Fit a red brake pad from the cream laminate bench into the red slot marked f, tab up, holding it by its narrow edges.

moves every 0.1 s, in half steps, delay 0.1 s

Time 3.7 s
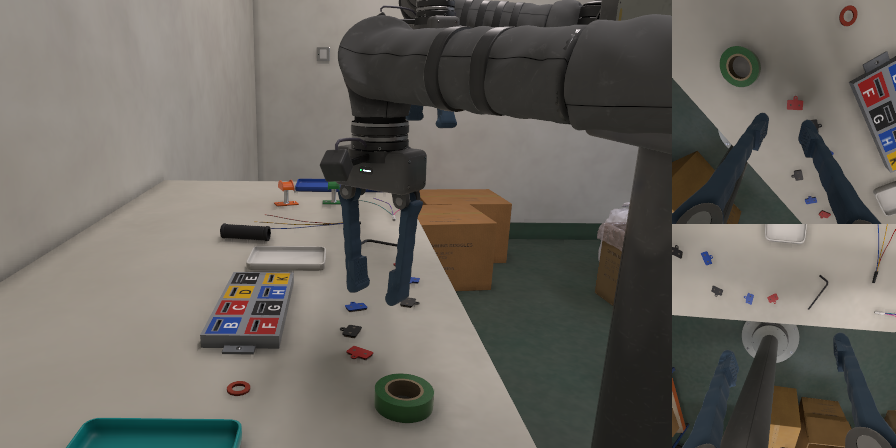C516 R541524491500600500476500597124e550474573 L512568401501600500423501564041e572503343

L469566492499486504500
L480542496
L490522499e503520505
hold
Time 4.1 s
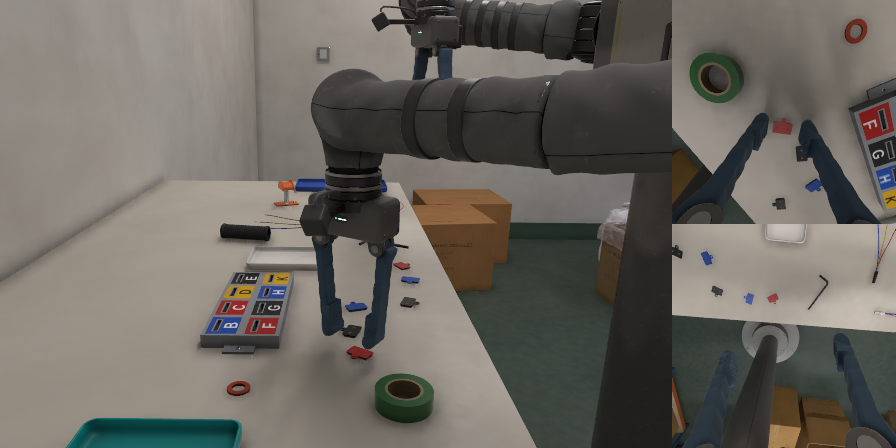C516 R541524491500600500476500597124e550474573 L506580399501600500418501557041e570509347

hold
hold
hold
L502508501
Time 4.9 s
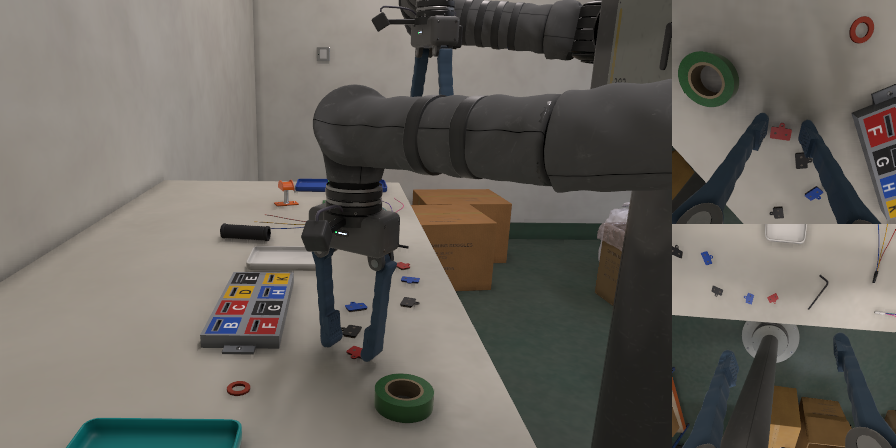C516 R541524491500600500476500597124e550474573 L506584400500600500418500557041e571512348

L501522503
L502514501
hold
L500508500500500500478
hold
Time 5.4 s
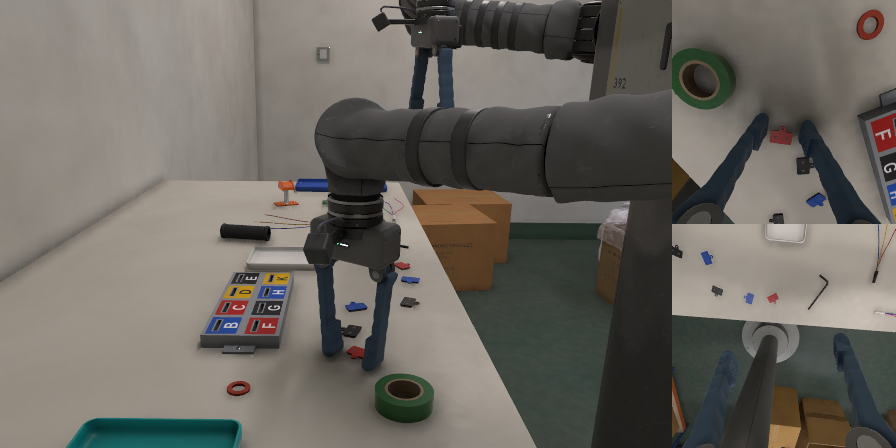C516 R541524491500600500476500597124e550474573 L506587400500600500418500557041e571514348

hold
L500508500
hold
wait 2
L500506500500500500490
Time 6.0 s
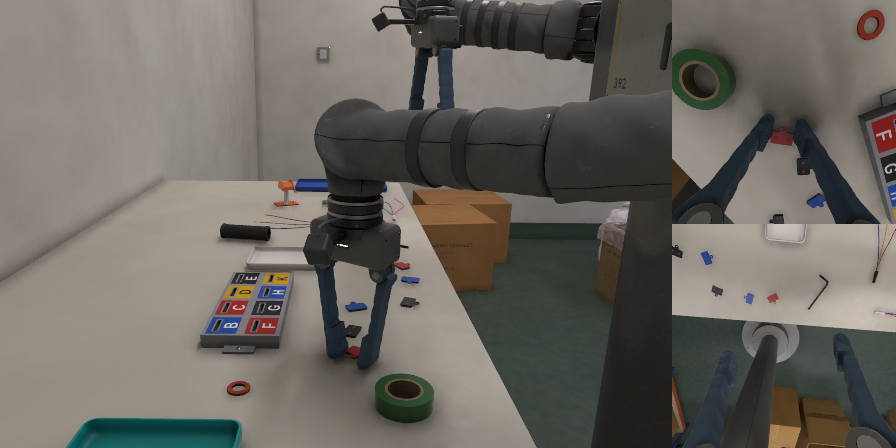C516 R541524491500600500476500597124e550474573 L506587400500600500418500557027e571514348

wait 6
L500502500
L500496500
L497480501497502501500
L491462501497506503500
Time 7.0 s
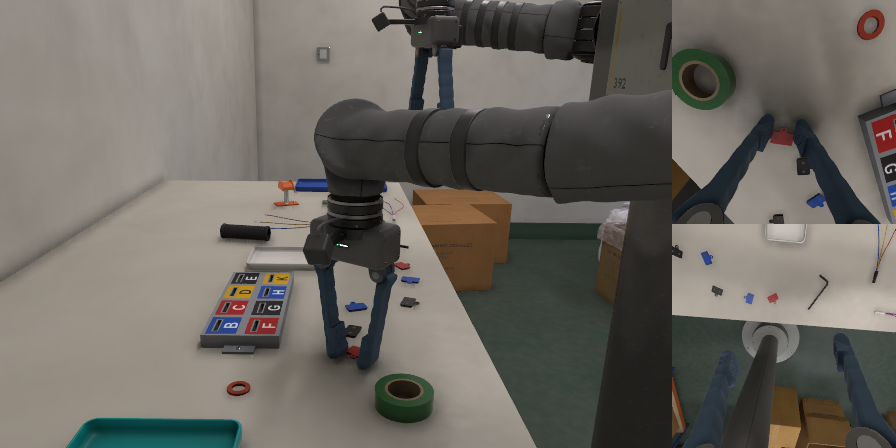C516 R541524491500600500476500597124e550474573 L506587400500600500418500557027e571514348

L477446506494514505500
L460442508490522505500
L433450515487534509500
L410466520486544512500
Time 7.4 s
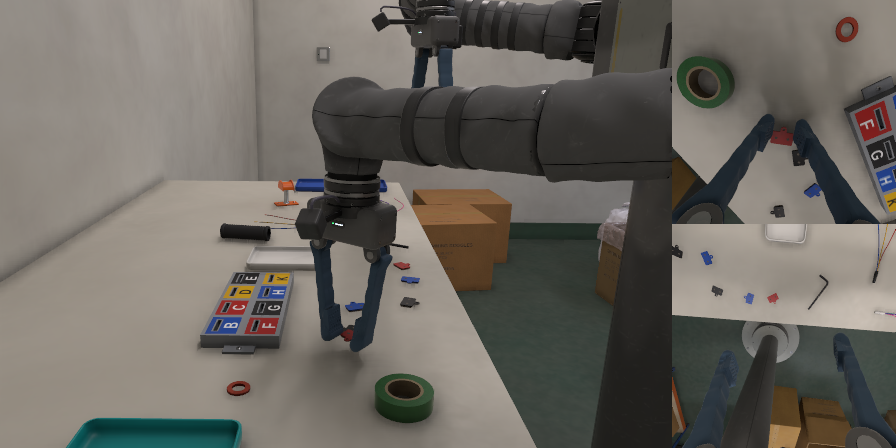C516 R541524491500600500476500597124e550474573 L503580400498600498421500562027e569509349

L388480524487552515500e446480565
L374490528488558517500e448488574
L367496530488562519500e449486578
L365498531489562522500e450480579
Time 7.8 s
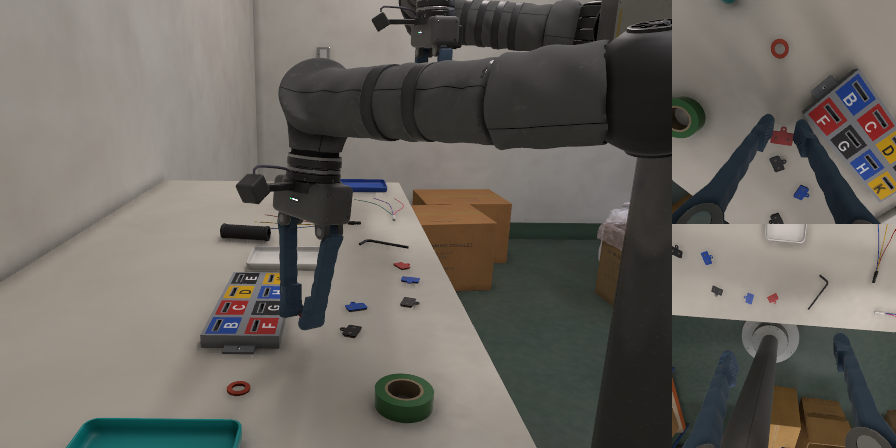C516 R541524491500600500476500597124e550474572 L490576403491599493437500577027e560505358

L364500533491562522500e457482579
L367500532493562523500e461482580
L373502532495560522500e467492580
L382506529497554522500
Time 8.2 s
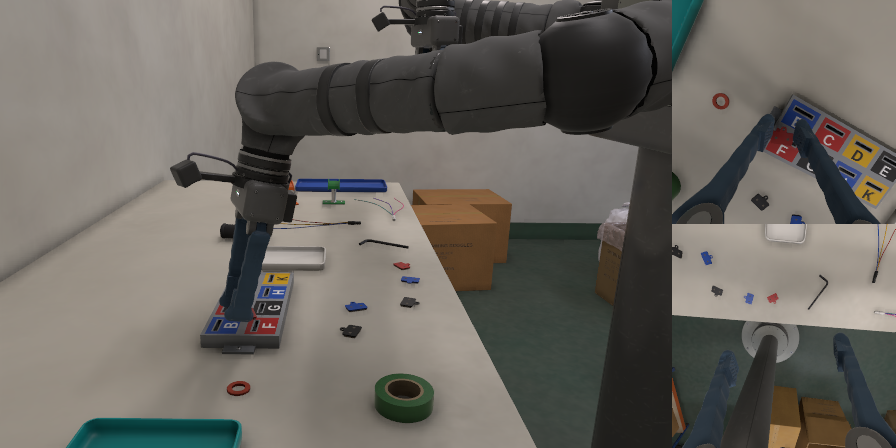C516 R541524491500600500476500597124e550474572 L466576409478597493470500595027e552502372

L409518522498544520500
L441530515499532518500
L469534507500520515500
L487530502
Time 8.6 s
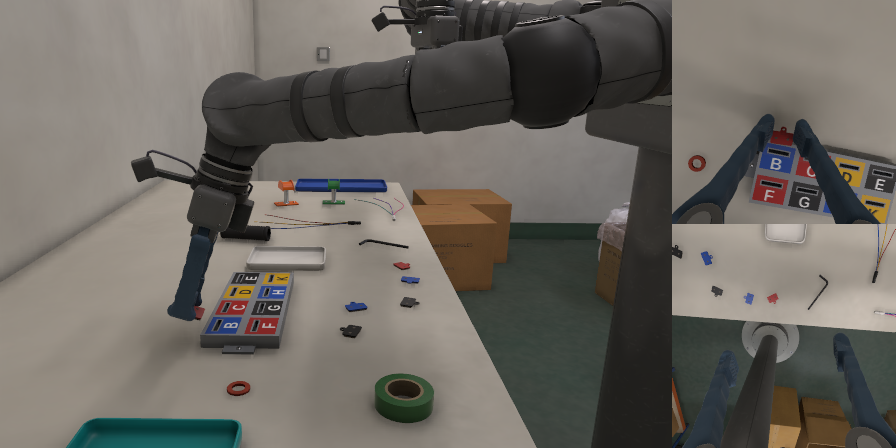C516 R541524491500600500476500597124e550474573 L451578413467594499496500600027e549503383

L496520501500504506500
hold
hold
hold
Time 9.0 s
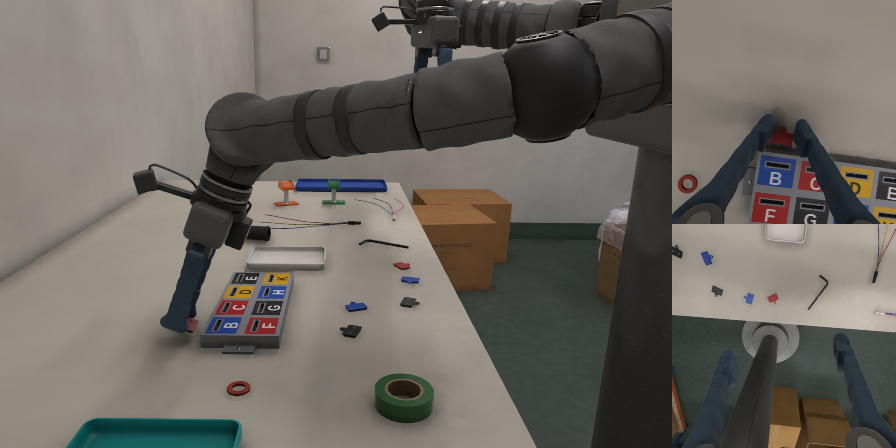C516 R541524491500600500476500597124e550474573 L449581413463593500500500600027e549506382

hold
L508504500
L517506499
L521506500
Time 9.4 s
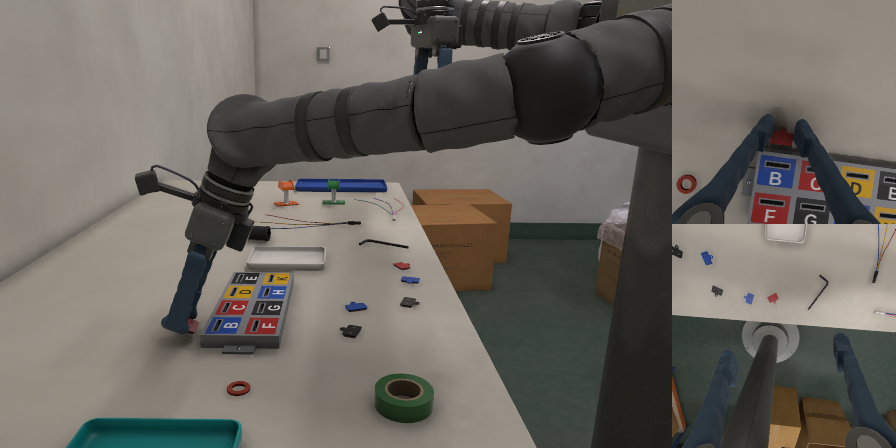C516 R541524491500600500476500597124e550474573 L450582414462593500500500600027e550506382

L519504500
L513498500
L509494499
L510492501
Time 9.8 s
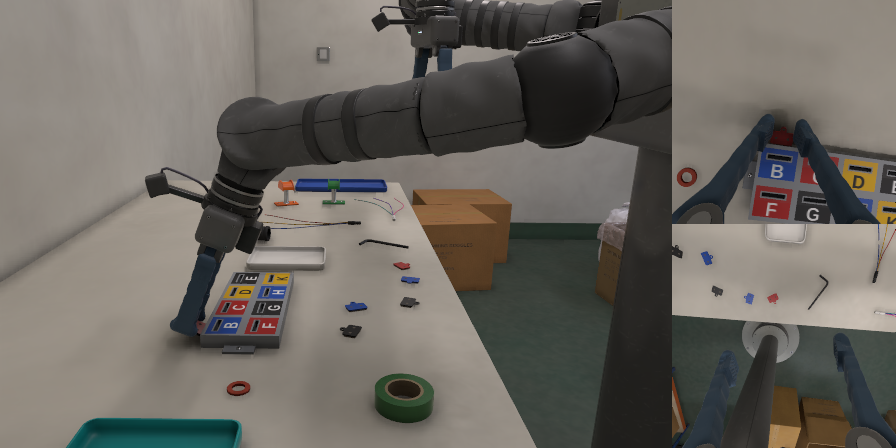C516 R541524491500600500476500597124e550474573 L452582413462592500500500600027e551506378

L512488502
L516490501
L516490501
L518494501
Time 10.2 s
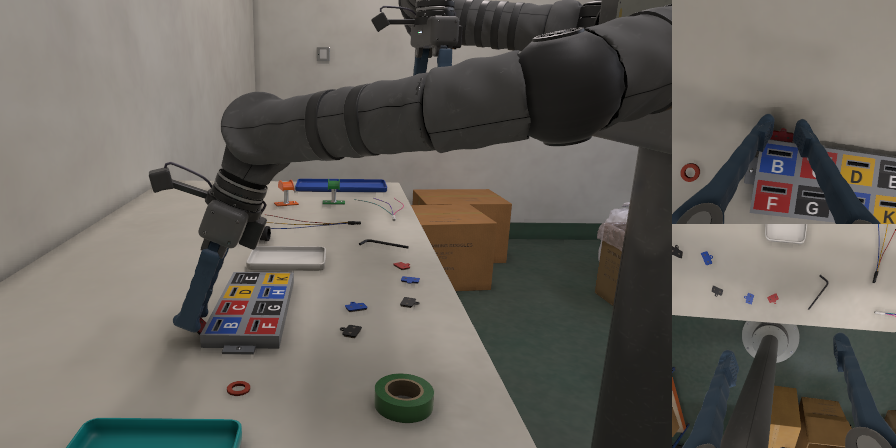C516 R541524491500600500476500597124e550474573 L453581413462592500500500600027e551505376

L516496501
L516498501
L515500500
L510496501
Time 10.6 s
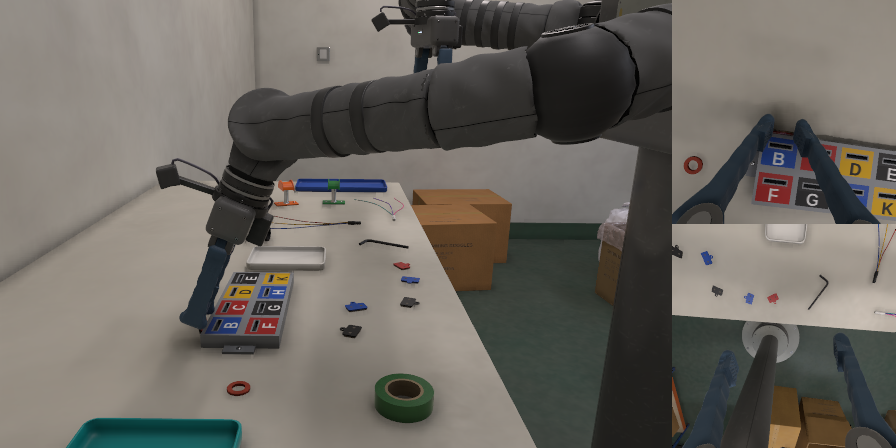C516 R541524491500600500476500597124e550474573 L455580413462592500500500600027e552505374

L506490502
L504484501
L504482501
L502486501
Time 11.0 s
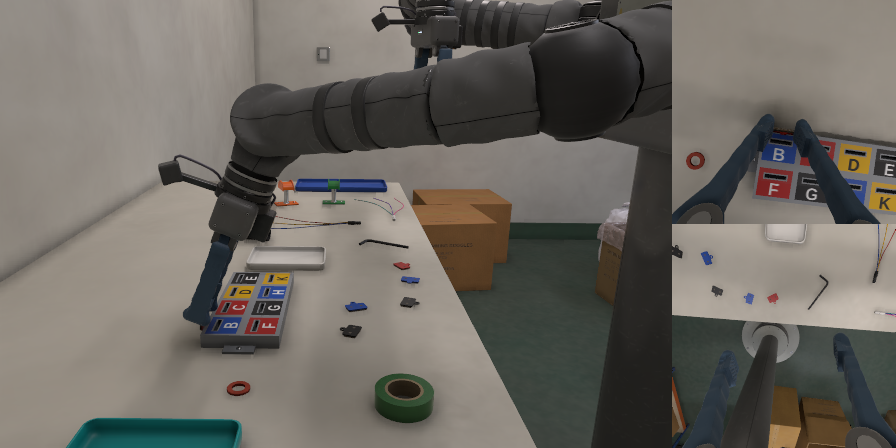C516 R541524491500600500476500597124e550474573 L456578413462593500500500600027e552504372

hold
hold
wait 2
L508498500
L521496500497500501500
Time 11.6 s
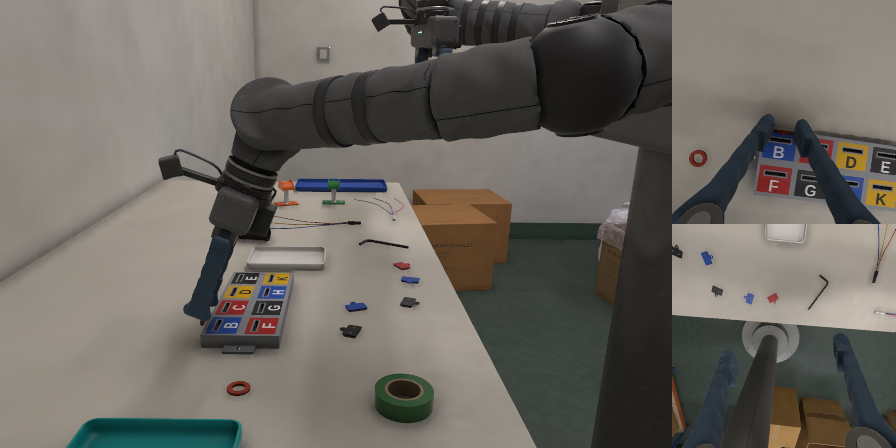C516 R541524491500600500476500597124e550474573 L457577413462593500500500600027e552503372

L540494498495500503500e514480460
L557496499494500505500e520478450
L567498500494500505500
L571502499492500504500
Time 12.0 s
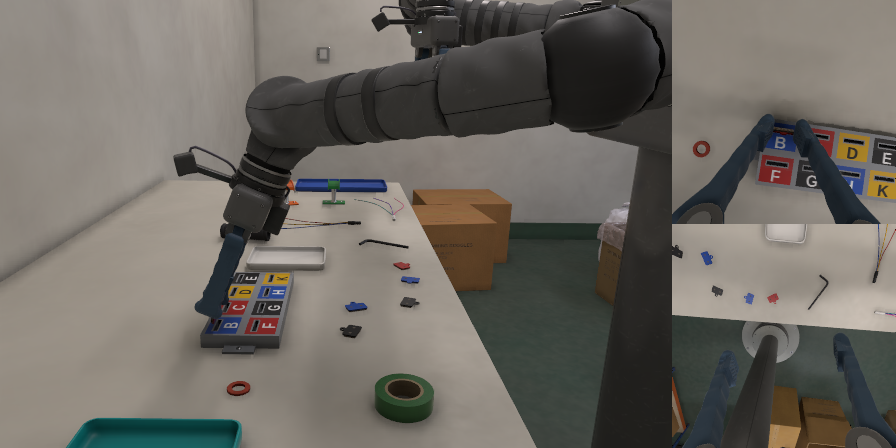C516 R541524491500600500476500597124e550474573 L460576413461592498500502600027e554501367

L561502500
L548504500495500503500
L529508501
L517510499
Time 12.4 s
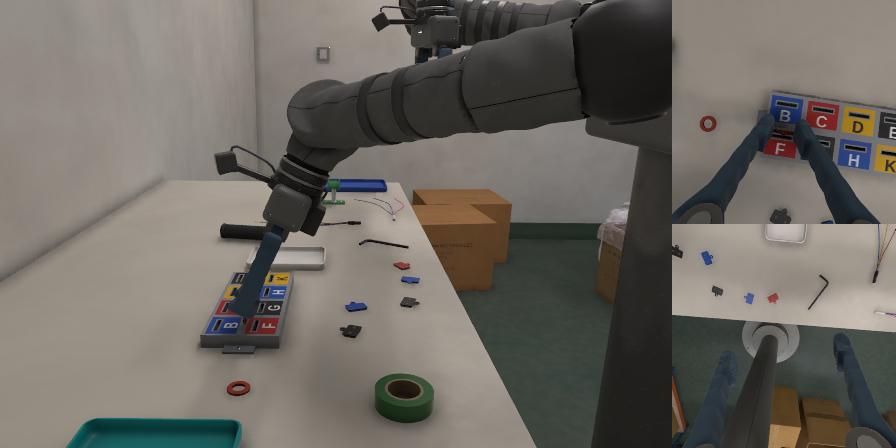C516 R541524491500600500476500597124e550474573 L471576413458591495500506600027e557499360

L508512500
hold
L502508501499500496500
L499506502500500494500
